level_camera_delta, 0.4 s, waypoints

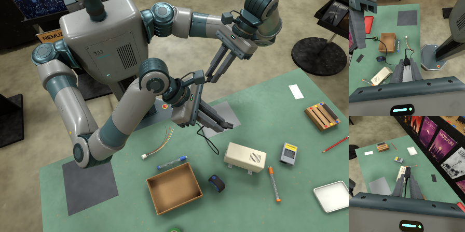R 92 568 265, 65 74 -15, -24 1 -97, 19. L 89 580 459, -47 84 -28, -51 0 86, 22. Base. Camera 957, -7 88 47, 100 8 0

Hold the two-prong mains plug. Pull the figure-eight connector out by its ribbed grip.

R435386430498494492481 L499383389499494500478 B500500500
